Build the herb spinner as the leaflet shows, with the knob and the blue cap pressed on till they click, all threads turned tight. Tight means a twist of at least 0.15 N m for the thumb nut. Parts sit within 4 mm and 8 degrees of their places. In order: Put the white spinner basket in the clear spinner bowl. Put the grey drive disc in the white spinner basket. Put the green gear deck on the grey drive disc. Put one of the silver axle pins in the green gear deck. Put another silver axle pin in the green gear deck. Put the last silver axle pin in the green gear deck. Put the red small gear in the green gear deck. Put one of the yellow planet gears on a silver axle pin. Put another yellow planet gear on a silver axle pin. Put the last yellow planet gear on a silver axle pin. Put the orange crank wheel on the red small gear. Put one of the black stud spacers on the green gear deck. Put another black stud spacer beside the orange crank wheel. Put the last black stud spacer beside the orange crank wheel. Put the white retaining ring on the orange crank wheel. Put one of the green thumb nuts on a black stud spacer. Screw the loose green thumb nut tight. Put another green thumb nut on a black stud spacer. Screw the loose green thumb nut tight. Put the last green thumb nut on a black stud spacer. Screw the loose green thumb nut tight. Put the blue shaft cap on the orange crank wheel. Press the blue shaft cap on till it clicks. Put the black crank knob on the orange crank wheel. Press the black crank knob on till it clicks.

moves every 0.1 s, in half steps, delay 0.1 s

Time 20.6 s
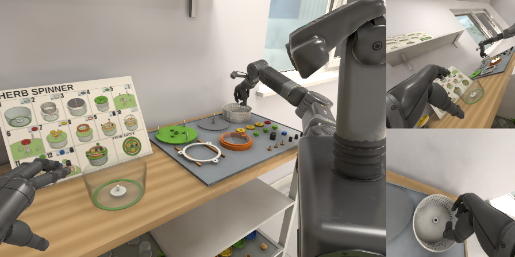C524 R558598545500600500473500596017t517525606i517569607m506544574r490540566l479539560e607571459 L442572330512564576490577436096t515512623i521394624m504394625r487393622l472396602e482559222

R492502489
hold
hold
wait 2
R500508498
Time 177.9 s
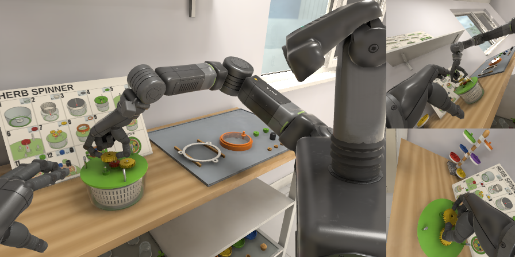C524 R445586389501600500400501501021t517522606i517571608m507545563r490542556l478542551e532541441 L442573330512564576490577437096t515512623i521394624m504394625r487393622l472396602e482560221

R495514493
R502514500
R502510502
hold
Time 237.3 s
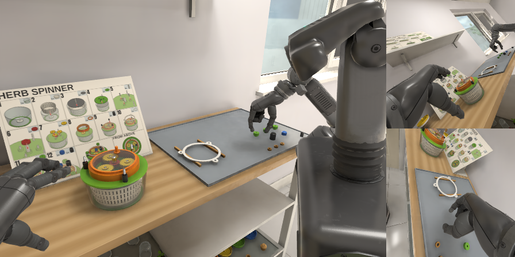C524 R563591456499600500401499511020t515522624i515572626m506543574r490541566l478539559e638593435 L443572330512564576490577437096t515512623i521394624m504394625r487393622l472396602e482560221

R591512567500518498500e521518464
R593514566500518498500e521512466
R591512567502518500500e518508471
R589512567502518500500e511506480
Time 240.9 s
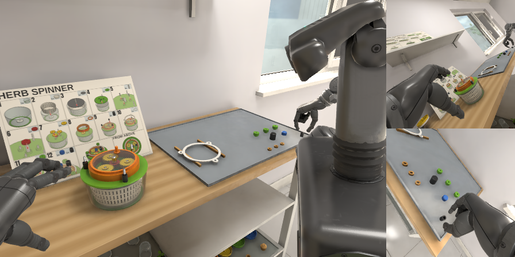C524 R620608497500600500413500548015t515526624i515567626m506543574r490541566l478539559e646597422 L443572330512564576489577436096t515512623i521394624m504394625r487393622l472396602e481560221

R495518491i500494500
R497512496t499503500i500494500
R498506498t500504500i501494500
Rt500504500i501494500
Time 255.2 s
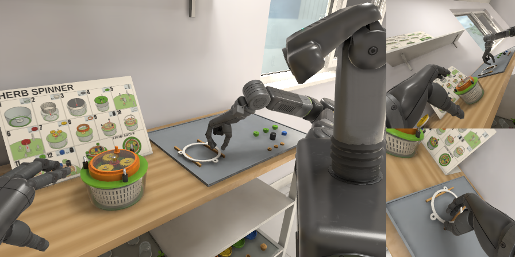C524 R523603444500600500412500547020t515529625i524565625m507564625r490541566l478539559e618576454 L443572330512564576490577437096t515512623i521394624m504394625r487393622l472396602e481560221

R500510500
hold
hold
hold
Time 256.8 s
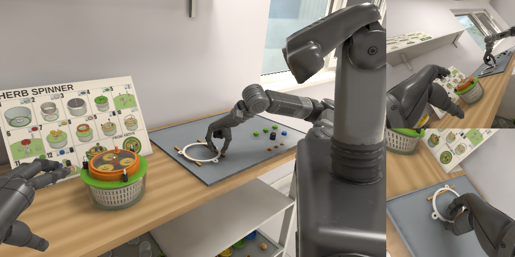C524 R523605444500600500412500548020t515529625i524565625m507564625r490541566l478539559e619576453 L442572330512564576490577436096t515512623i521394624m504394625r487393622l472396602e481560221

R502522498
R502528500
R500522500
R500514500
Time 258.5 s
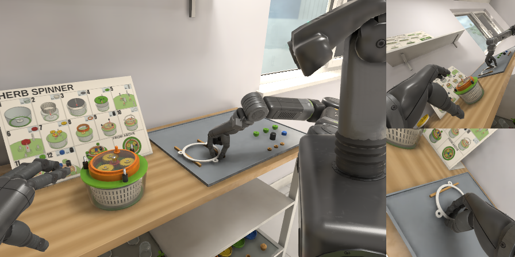C524 R523612444500600500412500548004t515536624i524556625m506556625r490541564l479540558e621574452 L442572330512564576490577437096t515512623i521394624m504394625r487393622l472396602e482559222

R502492500t502518494i498491497m500491497r500500497l500500498
R502482498l500500498
R497466496m499491496r500500497l500500498
R488454490
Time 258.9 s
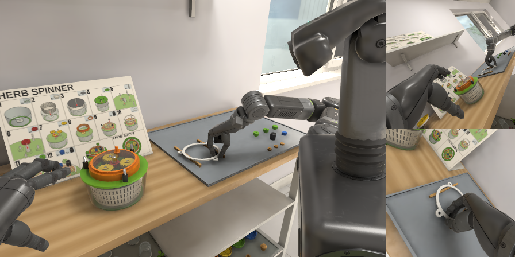C524 R523610443500600500412500548004t515537624i524556626m507556626r490540561l479540555e621574452 L442572330512564576490577437096t515512623i521394624m504394625r487393622l472396602e482559222

R474446476r500501497l500501498
R455442458
R441440444500502502500r500501498l500501498
R433438436
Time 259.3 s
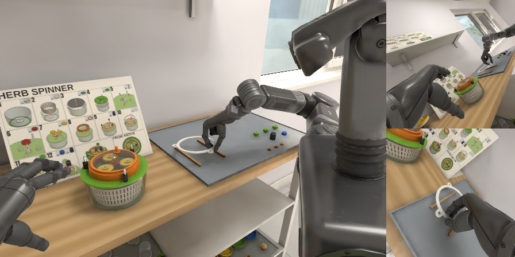C524 R515598436499600500412499548004t515537625i524556626m507556626r490541558l478541553e605570459 L443572330512564576490577436096t515512623i521394624m504394625r487393622l472396602e482559222

R431438432
R431440432502500502500r500501499l500501499e367450515
R429444432e371446502
R428450430503500504500e373446489
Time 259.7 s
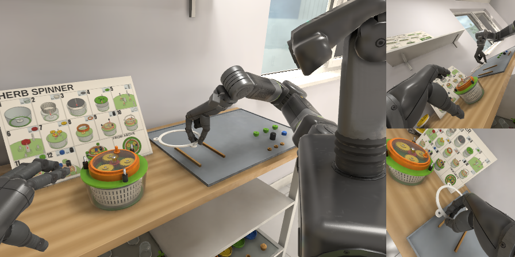C524 R502587425499600501412498548004t515537625i524556626m507556626r490542557l478542551e585563463 L442572330512564576490577436096t515512623i521394624m504394625r487393622l472396602e482559222

R426460427e375450477 Le500500498
R424468425501502504500e382456468
R422476425e388458459
R421482423
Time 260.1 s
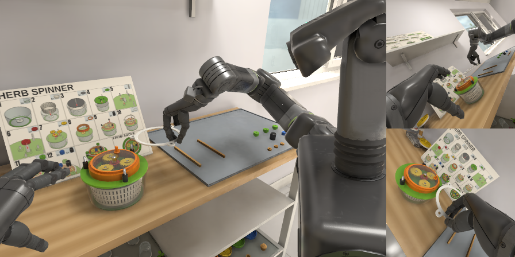C524 R484579408497600502413497549004t515537625i524556626m507556626r490542556l478542551e554551457 L442572330512564576490577437096t515512623i521394624m504394625r487393622l472396602e482559222

R421490423501500504500
R421496423
R426500429
R438504441500500502500
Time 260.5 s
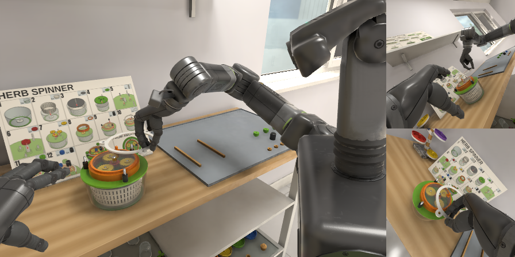C524 R469578395496600502413495549004t515537625i524556626m507556626r490542556l478542551e538547449 L442572330512564576490577437096t515512623i521394624m504394625r487393622l472396602e482559221

R459508458
R478510477
R493512493500500502500
R500512500
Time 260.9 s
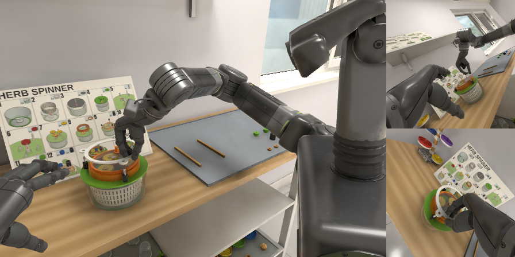C524 R461581387495600503413495549004t515537625i524556626m507556626r490542556l478542551e527547440 L442572330512564576490577437096t515512623i521394624m504394625r487393622l472396602e482559221

R502510502500500502500
hold
hold
hold
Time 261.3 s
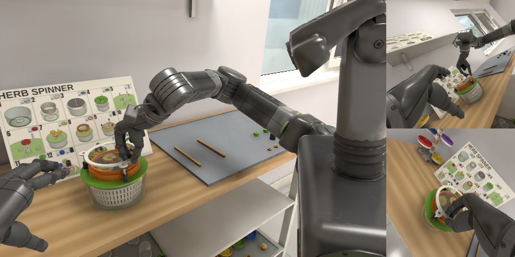C524 R461582387495600503413494549004t515537625i524556626m507556626r490542556l478542551e527547440 L442572330512564576490577437096t515512623i521394624m504394625r487393622l472396602e482559221

hold
hold
R504496501
R505496503
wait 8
R502500502
R504504501504498499500
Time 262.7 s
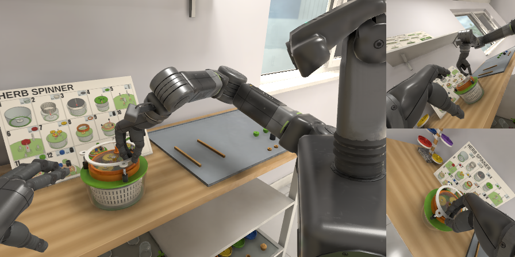C524 R461582387495600503413494549004t515537625i524556626m507556626r490542556l478542551e527547441 L442572330512564576490577437096t515512623i521394624m504394625r487393622l472396602e482559221

R504508501e500496498
R502510500504498499500
R502510500
R502510502
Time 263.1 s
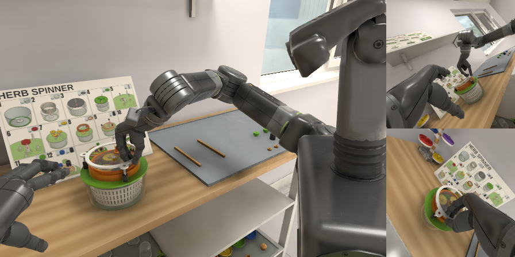C524 R461584387495600505413493548004t515537625i524556626m507556626r490542556l478542551e527547440 L442572330512564576490577437096t515512623i521394624m504394625r487393622l472396602e482559221

R502510502
R502510502
R502508502
R502498502
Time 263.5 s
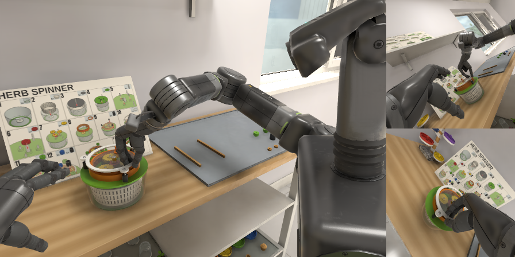C524 R461586387495600505413493548004t515537625i524556626m507556626r490542556l478542551e527548441 L442572330512564576490577437096t515512623i521394624m504394625r487393622l472396602e482559221

hold
hold
hold
hold
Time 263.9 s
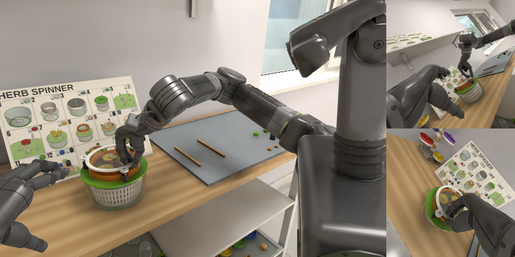C524 R461586387495600505413493548004t515537625i524556626m507556626r490542556l478542551e527548441 L442572330512564576490577437096t515512623i521394624m504394625r487393622l472396602e482559221

hold
R504498501t500512496i499494498m499494497
R504496501t500503499i500499499m500499499
Rt500499500i500501500m500501500
Rt500499500i500501500m500501500
Rt500498500i500502500m500502500
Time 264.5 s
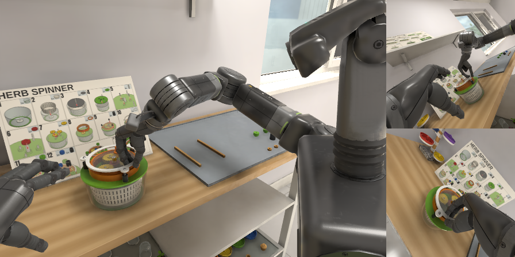C524 R462585387495600505413493548007t515535625i524557626m507557626r490542556l478542551e527548441 L442572330512564576490577437096t515512623i521394624m504394625r487393622l472396602e482559221

R502496502t500498500i500502500m500502500
R502494502t500494500i500507500m500506500r500499502l500499501
R502490502t500490500i500511500m500511500r500499504l501498505
R502480502t500486500i500515500m500515500l500499503
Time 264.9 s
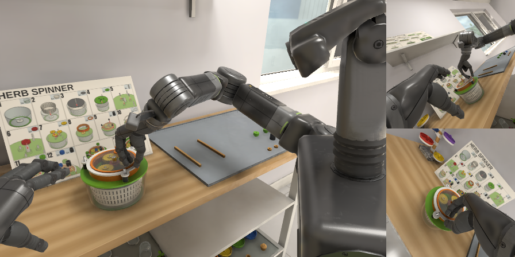C524 R461585388495600505413493548017t515531625i524562626m507562626r490542558l478541552e527548441 L442572330512564576490577437096t515512623i521394624m504394625r487393622l472396602e482559221

R504470501t500488500i500512500m500512500r500499506l501498503
R509468505m500507499l501498503
R514472512r500499504
R524480525500498500500t500499500
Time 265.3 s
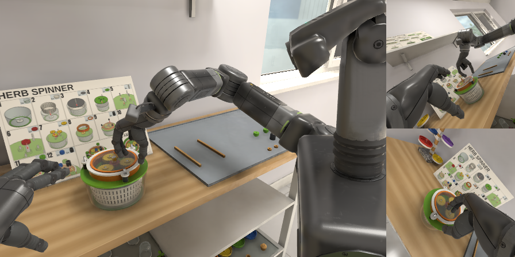C524 R462580388495600505413493548044t515517625i524576626m507576625r490540564l479538557e528546441 L442572330512564576490577437096t515512623i521394624m504394625r487393622l472396602e482559221

R534486537500494500500r500500502l500500501
R556492558498492500500l500500501
R575498575498490498500e593520566
R584502586500488498500l500501501e612524568
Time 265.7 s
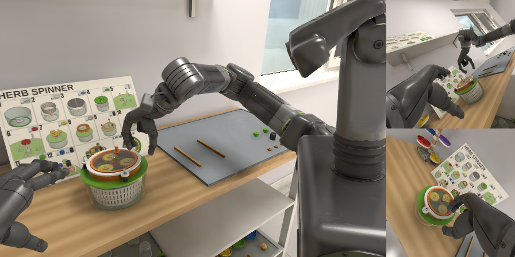C524 R468578395495600505411493545045t515517625i524576626m507576625r491540566l479538558e535547447 L442572330512564576490577437096t515512623i521394624m504394625r487393622l472396602e482559221

R586506586500488498500
R586510586500488498500
R584514584498488498500
R584516586500488498500
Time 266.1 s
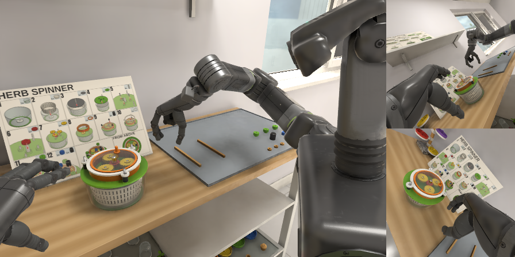C524 R485579412496600504408494538045t515517625i524576626m507576625r490540566l479539559e559553459 L442572330512564576490577437096t515512623i521394624m504394625r487393622l472396602e482559221

R584518584500490498500
R584518584500490498500
R582520584500488498500
R582520584500488498500
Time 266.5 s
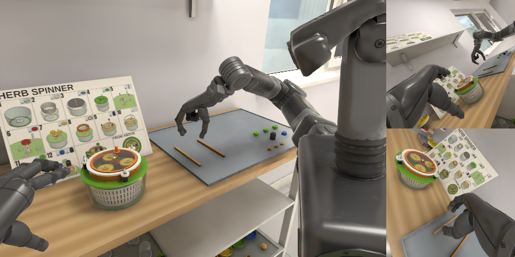C524 R504583431496600503405496530045t515517625i524576626m507576625r490540566l479539559e595566462 L442572330512564576490577437096t515512623i521394624m504394625r487393622l472396602e482559222

R584520586500488498500
R584518584500488498500e613540460
R582518582500488498500e598538454
R582520582500488498500e582538455
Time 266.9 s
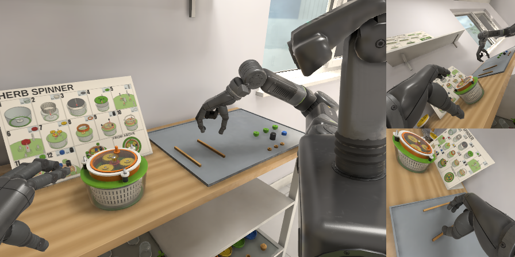C524 R521588448497600502402497521045t515517625i524576626m507576625r490540566l479539559e618574454 L442572330512564576490577437096t515512623i521394624m504394625r487393622l472396602e482559222

R582520584500490498500
R582520584500488498500
R582520582500488498500
R582520584500488498500e534520470
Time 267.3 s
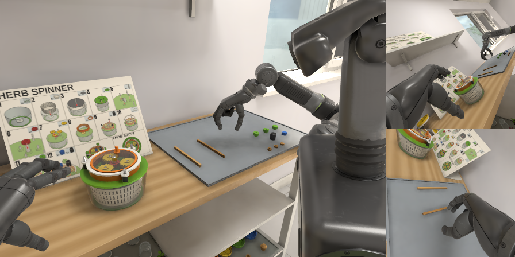C524 R537592465498600501401498514045t515517625i524576626m507576625r490540566l479539559e631579445 L443572330512564576490577437096t515512623i521394624m504394625r487393622l472396602e482559222

R582520582500488498500e523520478
R580520583502488498500e514514486
R582520582502488498500e509506491
R579520581500488498500e502502498
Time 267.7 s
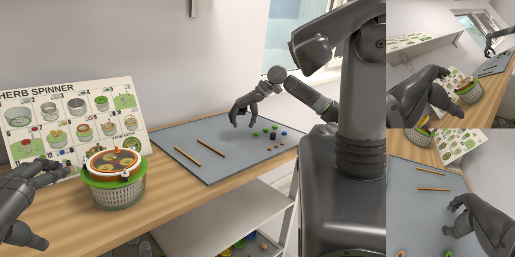C524 R554597482499600500400499505045t515517625i524576626m507576625r490540566l479539559e634582441 L443572330512564576490577437096t515512623i521394624m504394625r487393622l472396602e482558222

R575522575500490498500e495500505
R555522556502492498500
R534522535502494498500
R517520518
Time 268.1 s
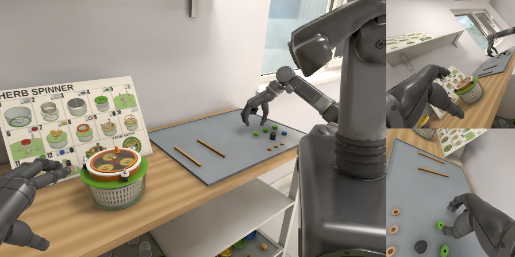C524 R568601495499600500400499499045t515517625i524576626m507576625r490540566l479539559e634582442 L443572330512564576490576436096t515512623i521394624m504394625r487393622l472396602e482559222

R507520507
R502518500
R500516498
R500508498
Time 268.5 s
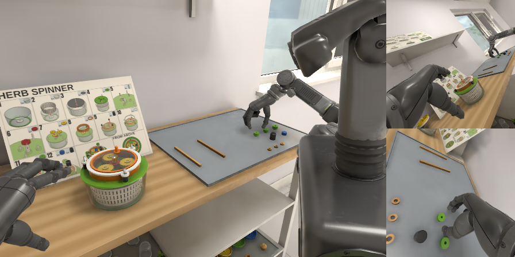C524 R569605497500600500400500498045t515517625i524576626m507576625r490540566l479539559e634583441 L443572330512564576490577436096t515512623i521394624m504394625r487393622l472396602e482559222

hold
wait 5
R497498496
hold
R497498496
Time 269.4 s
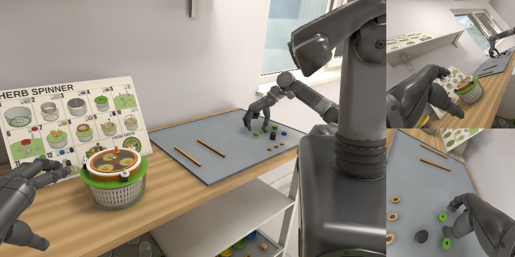C524 R569607497500600500400500498045t515517625i524576626m507576625r490540566l479539559e635583441 L443572330512564576490577436096t515512623i521394624m504394625r487393622l472396602e482559222

hold
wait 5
Lt505497501i500497499m500499500
Lt534476501i501487494m500492499r500497499
Lt556446489i503478488m500478495r499488496l498496497
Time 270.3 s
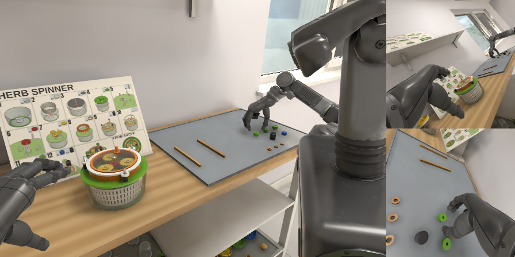C524 R569607497500600500400500498045t515517625i524576626m507576625r490540566l479539559e635583441 L443572330512564576490577436096t519510624i521392623m504393625r487393622l472396602e482559222

Lt551421468i505469477m500466486r497476488l494493495
Lt513414454i504476480m500469484r496473484l491487489
Lt484437463r497482487l491485486
Lm501490491r498490492l494489489
